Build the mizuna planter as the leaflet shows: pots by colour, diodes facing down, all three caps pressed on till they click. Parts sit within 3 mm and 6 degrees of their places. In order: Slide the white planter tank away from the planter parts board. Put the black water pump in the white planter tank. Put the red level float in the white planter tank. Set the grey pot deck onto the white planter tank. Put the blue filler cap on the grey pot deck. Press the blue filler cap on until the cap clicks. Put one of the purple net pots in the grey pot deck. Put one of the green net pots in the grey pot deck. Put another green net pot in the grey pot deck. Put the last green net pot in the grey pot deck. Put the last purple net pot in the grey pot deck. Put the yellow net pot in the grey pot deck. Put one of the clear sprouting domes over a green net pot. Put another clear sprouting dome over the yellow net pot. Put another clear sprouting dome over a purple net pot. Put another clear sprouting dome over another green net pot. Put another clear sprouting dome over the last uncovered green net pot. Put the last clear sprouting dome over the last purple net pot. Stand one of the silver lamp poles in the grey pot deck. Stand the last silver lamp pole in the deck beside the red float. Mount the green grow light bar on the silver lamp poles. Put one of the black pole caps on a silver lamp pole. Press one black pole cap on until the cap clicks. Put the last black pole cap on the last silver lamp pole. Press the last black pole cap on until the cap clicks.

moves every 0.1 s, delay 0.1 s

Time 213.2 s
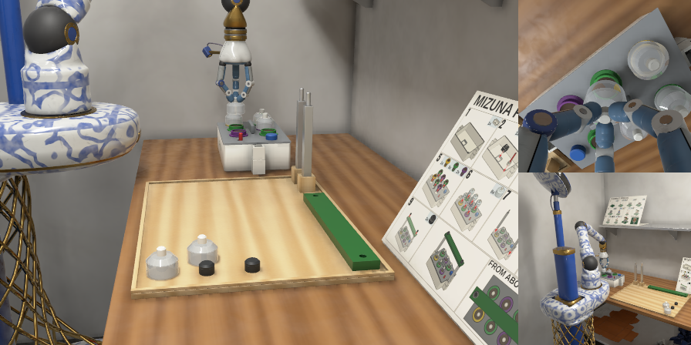C515 R486553629498600500586502551009t500488646i511507645m489507645e418449615

R500516500499500499500
R500515500
R500513500
R500510500
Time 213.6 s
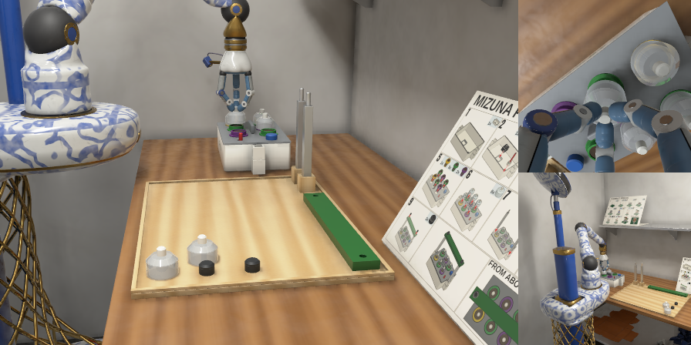C515 R486559629499600498586502551009t500488646i511507645m489507645e419451617

R500508500
R500506500
R500504500
R500502500
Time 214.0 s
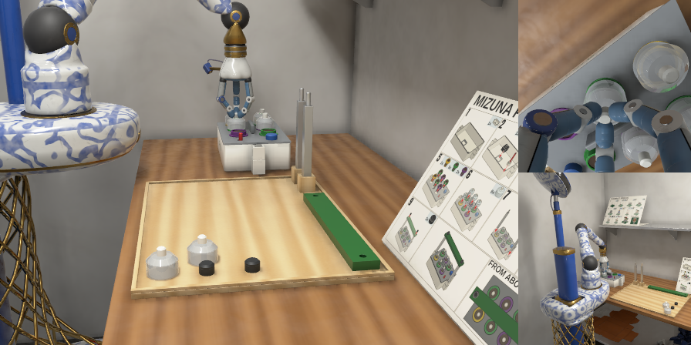C515 R486563629499600498586502551009t500488646i511507645m489507645e421453618

hold
R500501500499500500500
hold
hold
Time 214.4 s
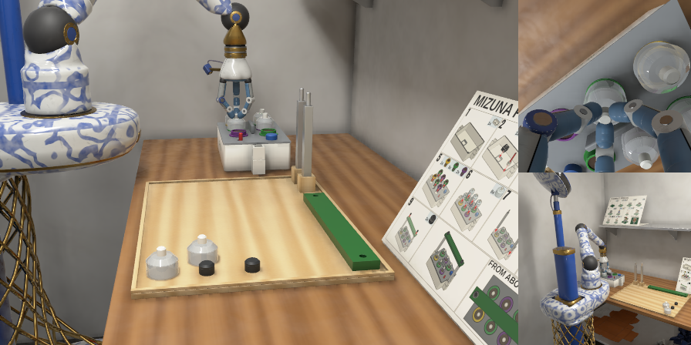C515 R486563629499600497586502551009t500488645i511507645m489507645e421453618

R500500500t499506498i494496497m506495497
R500499500t500502499i498499499m502498499
Rt500499500i501500500m499500500
R500499500t500499500i501501500m499501500
R500498500t500498500i502501500m499501500
R500497500t500498500i502501500m498501500
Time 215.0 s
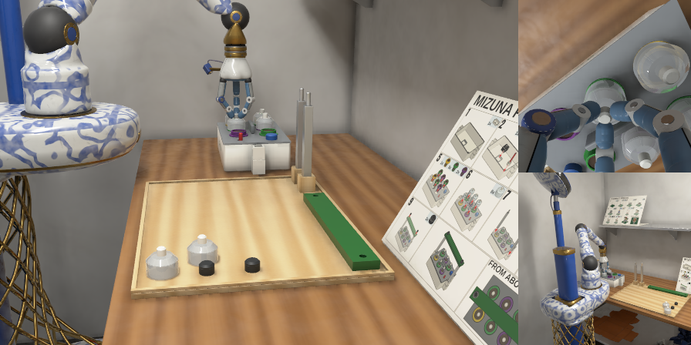C515 R486563629499600497586502551013t500487646i512508646m487508646e421453619

R500496500t500493500i505503500m495503500
R500496499t500491500i507503500m493504500
R500497499i506503501
Ri505502501
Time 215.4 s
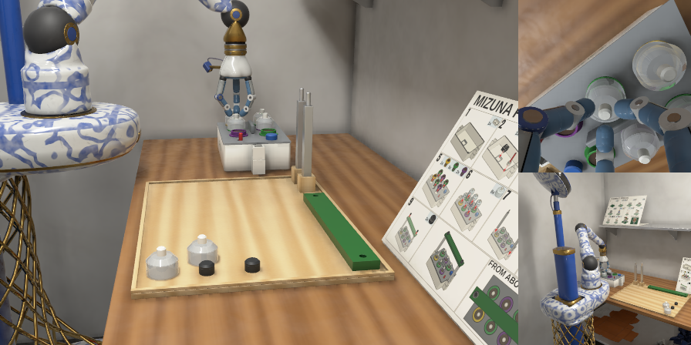C515 R486561629499600497586502551025t500479646i517510645m483511646e420453618

Rm498501501
Rt500499500
R500498500
R500492496
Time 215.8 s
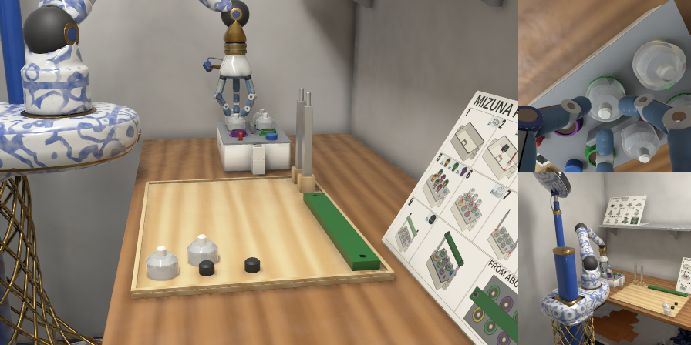C515 R486561629499600497586502551031t500476646i521512646m480512647e420452618

R499485490
R498485475e495487489
R498488461e498484484
R499491450e502483479
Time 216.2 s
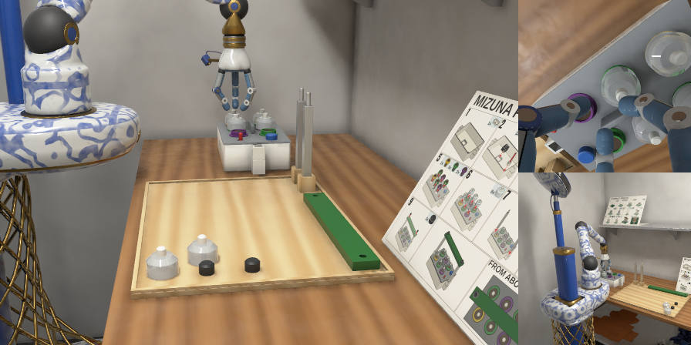C515 R485556624500600498586502551032t500476646i521512646m480512647e419449615

R499494444e504483477
R497496443500500500500e506485477
R497497443e507487477
R498499443e509490477
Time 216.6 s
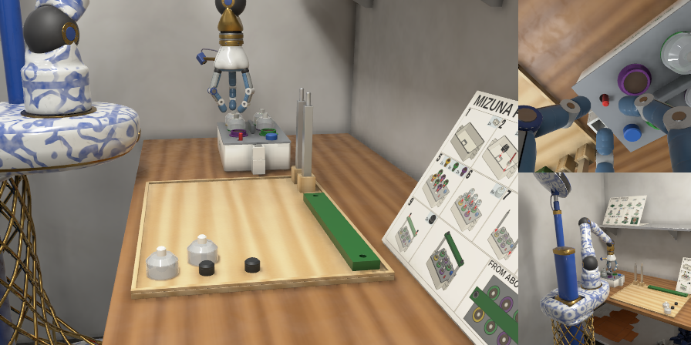C515 R485553599500600499586501551032t500476646i521512646m480512647e420441605

R498500443e510492477
R498500443e511494478
R497500443e513495478
R498501443e514497478
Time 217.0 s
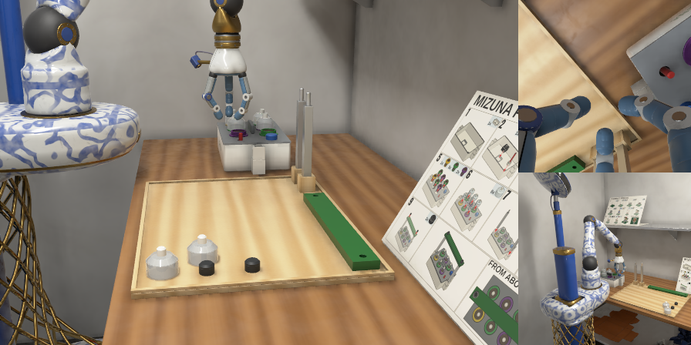C515 R484553574500600499586501551032t500476646i521512646m480512647e424437594

R498502443e516499478
R498502443e517501477
R498502443e518502476
R498503443e519504476
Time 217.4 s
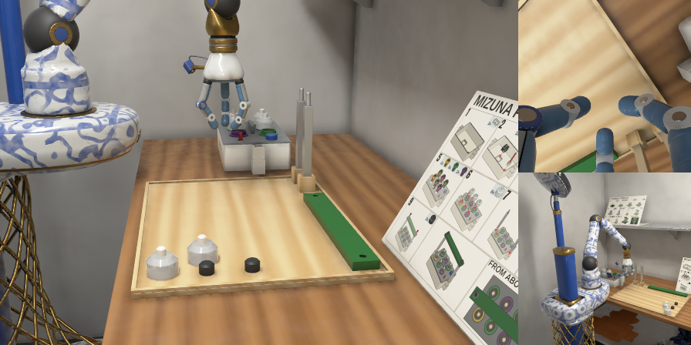C515 R483554550500600499586501551032t500476646i521512646m480512647e431436584

R498503443e520506475
R498504443500500499500e520508473
R497504443
R497504443
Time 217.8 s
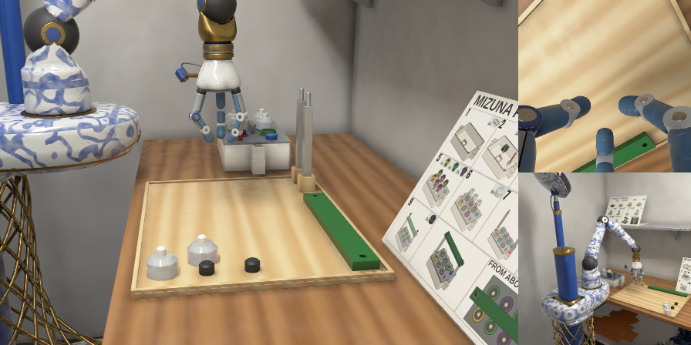C515 R482556525500600500586500551032t500476646i521512646m480512647e440439573

R498505443
R498506443499501500500
R498506444e518517467
R497507444e517519466
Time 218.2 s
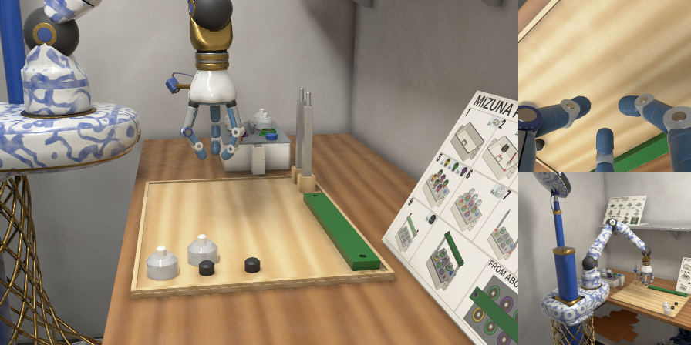C515 R481558501500600500586500551032t500476646i521512646m480512647e448444558

R497508444e514521464
R498510444e511523461
R498511445e509525461
R498513449e507525463
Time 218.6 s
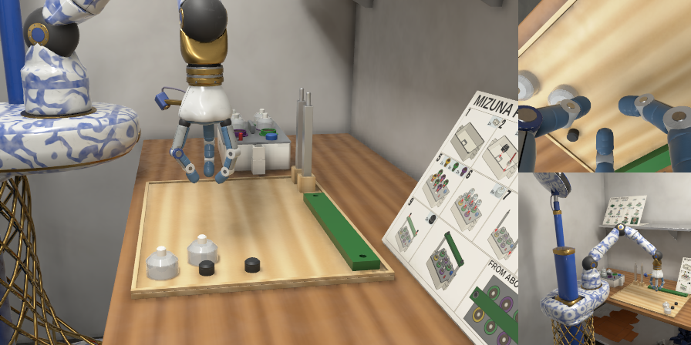C515 R480562477500600500586500551032t500476646i521512646m480512647e454453542

R498514456e505525466
R499515469
R500515481
R501509492
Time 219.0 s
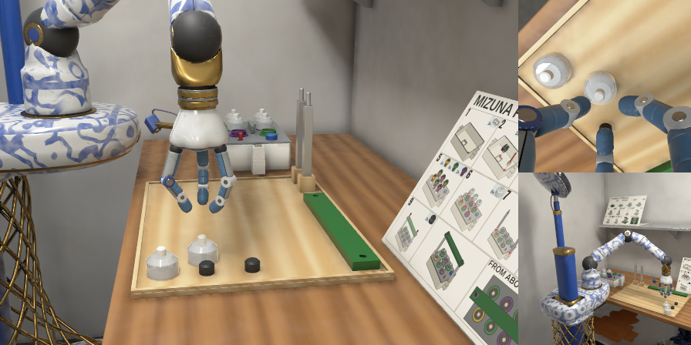C515 R479569460500600500586500551032t500476646i521512646m480512647e456464528

hold
hold
R500499500500500500500
hold
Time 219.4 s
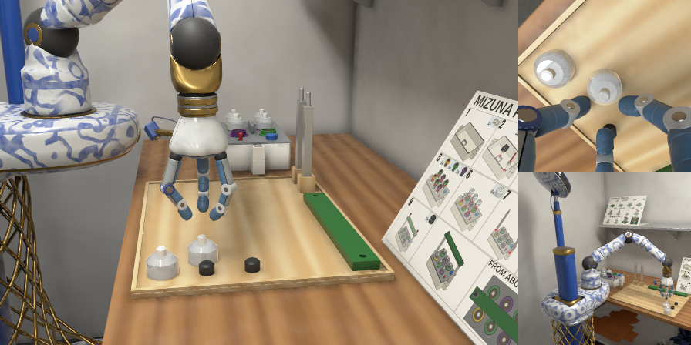C515 R479570459500600500586500551032t500476646i521512646m480512647e457466526

hold
R499506501
R499512501
R499516500499500499500
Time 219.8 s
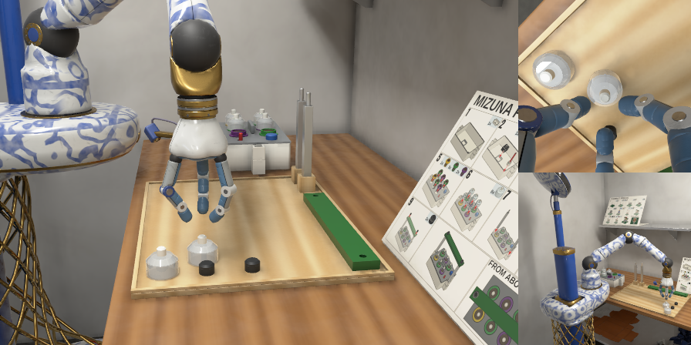C515 R479572459500600500586500551032t500476646i521512646m480512647e457466525

R500517500
R500515500
R500512500
R500510501
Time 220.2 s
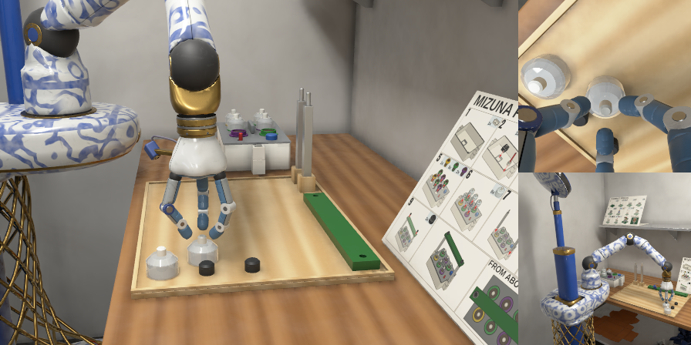C515 R479579459501600499586500551032t500476646i521512646m480512647e458469524

R500507501
R500503500
hold
hold
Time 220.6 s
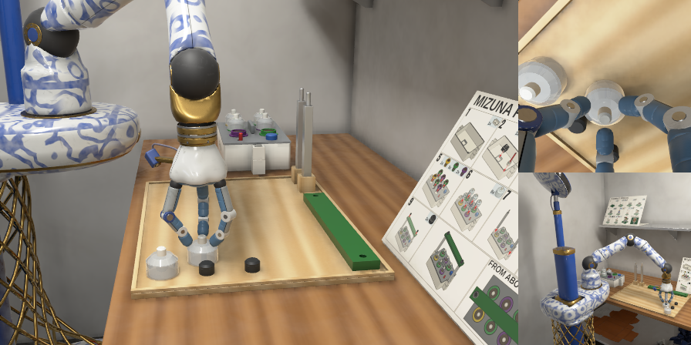C515 R479581459501600499586500551032t500476646i521512646m480512647e458471523

Rt500502500i498499500m503498499
Rt500504500i496498500m505497499
hold
Rt500504500i496498500m504498500
Rt500504500i496498500m503498500
Ri496498500m503498500
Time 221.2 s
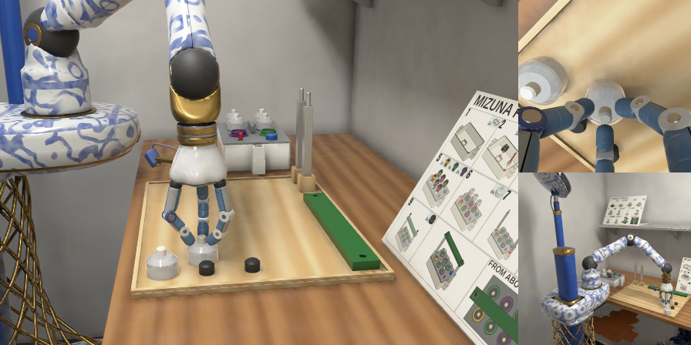C515 R479581459501600499586500551022t500481646i517510646m484509646e458471523

R500500500t500504500i496498500m504498500
Rt500504500i496497500m503498500
Ri501500500m504498500
Rt500501500i498498499m502499499
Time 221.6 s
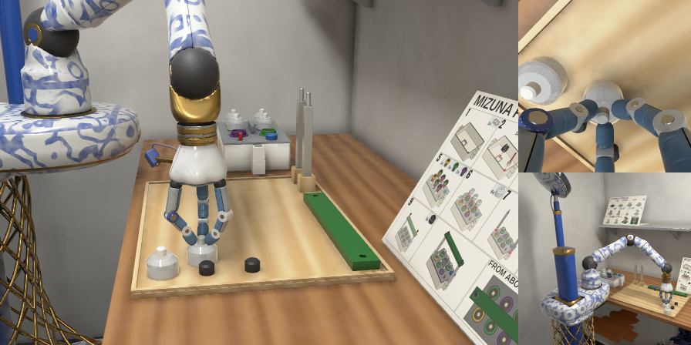C515 R479581459501600499586500551015t500484647i514508647m487508647e458471523

Rt500504498i494496497m506496497
Rt500504497i492495496m506496496
Rt500506497i491495496m507495496
Rm507496496
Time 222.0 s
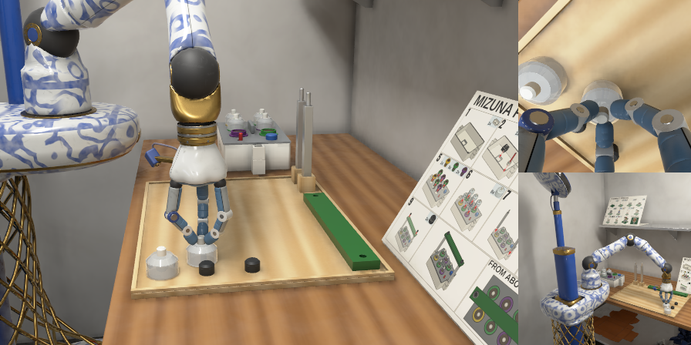C515 R479581459501600499586500551013t500485646i513507646m488507646e458471523

Rt500506498i494497497m507495497
Rt500505498i496497498m506496497
Rm506495497
R500499500
R500492501
